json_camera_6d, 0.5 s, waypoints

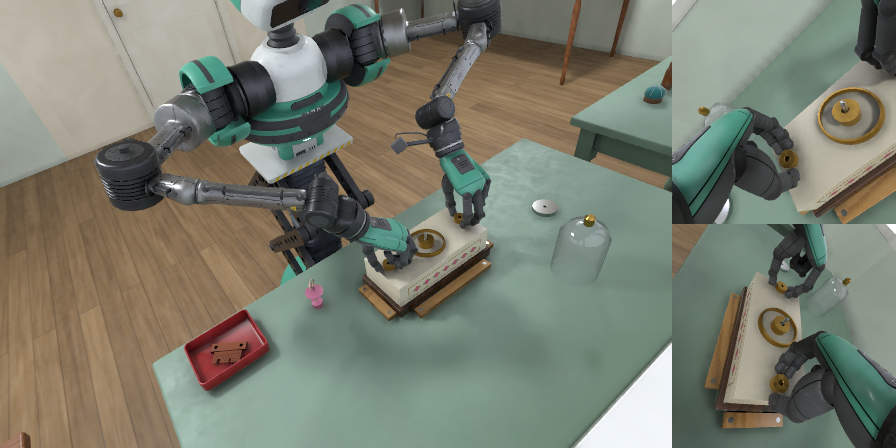R 103 76 794, 15 75 65, 96 -26 8, 27, tips 15 26 125, 23 68 125, 6 67 125, -10 41 66, -21 39 59. L 263 -17 861, 16 75 64, -45 -52 72, 26, tips 15 -26 124, 24 -67 125, 6 -67 125, -10 -40 66, -21 -39 60. Base. Camera 674, -16 -75 -64
{"right": {"position": [0.103, 0.076, 0.794], "rotation": [-0.226, -0.610, 0.759, 0.963, -0.258, 0.080], "gripper": 0.027, "thumb": [0.015, 0.026, 0.125], "index": [0.023, 0.068, 0.125], "middle": [0.006, 0.067, 0.125], "ring": [-0.010, 0.041, 0.066], "little": [-0.021, 0.039, 0.059]}, "left": {"position": [0.263, -0.017, 0.861], "rotation": [-0.880, 0.402, -0.252, -0.448, -0.525, 0.724], "gripper": 0.026, "thumb": [0.015, -0.026, 0.124], "index": [0.024, -0.067, 0.125], "middle": [0.006, -0.067, 0.125], "ring": [-0.010, -0.040, 0.066], "little": [-0.021, -0.039, 0.060]}, "base": [0.000, 0.000, 0.000]}

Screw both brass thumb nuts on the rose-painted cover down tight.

{"right": {"position": [0.103, 0.076, 0.794], "rotation": [-0.943, -0.076, 0.323, 0.291, -0.659, 0.694], "gripper": 0.026, "thumb": [0.015, 0.025, 0.125], "index": [0.024, 0.068, 0.125], "middle": [0.006, 0.067, 0.125], "ring": [-0.010, 0.041, 0.066], "little": [-0.022, 0.039, 0.059]}, "left": {"position": [0.264, -0.017, 0.861], "rotation": [-0.121, 0.661, -0.740, -0.980, 0.038, 0.194], "gripper": 0.026, "thumb": [0.015, -0.026, 0.124], "index": [0.024, -0.067, 0.125], "middle": [0.006, -0.067, 0.125], "ring": [-0.010, -0.040, 0.066], "little": [-0.021, -0.039, 0.060]}, "base": [0.000, 0.000, 0.000]}
